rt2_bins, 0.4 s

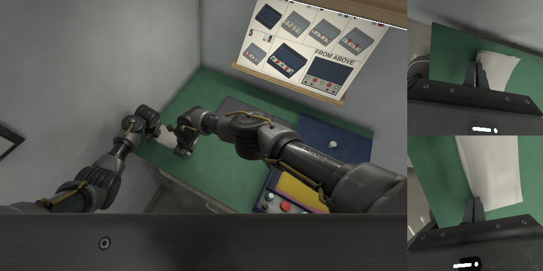R 495 95 17, 10 16 -98, 90 -43 2, 2. L 565 247 19, 9 15 -98, 90 -44 2, 5. Base. Head 0 60. Camera 117 0 819, 50 0 -87, 0 -100 0

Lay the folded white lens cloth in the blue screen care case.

0 128 128 144 126 125 126 255 130 127 144 124 124 126 255 128 128 128 128 128
